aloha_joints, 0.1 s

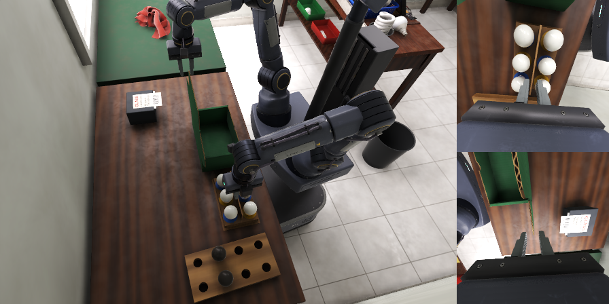R joints -11 12 4 78 -20 95 -66, 434 -225 240, -1 0 -100, 99 -17 -1, 25. L joints -20 12 -17 101 -17 70 -86, 416 243 115, 0 -1 -100, -100 10 0, 15. Torso joints 353. Camera 636 579 944, -25 -50 -83, -92 38 5
[-0.350, 0.201, -0.299, 1.755, -0.302, 1.226, -1.507, 0.14, -0.190, 0.218, 0.073, 1.361, -0.352, 1.656, -1.150, 0.23, 0.353]

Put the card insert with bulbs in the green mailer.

[-0.357, 0.216, -0.317, 1.772, -0.306, 1.194, -1.560, 0.14, -0.189, 0.217, 0.073, 1.363, -0.352, 1.654, -1.150, 0.23, 0.354]
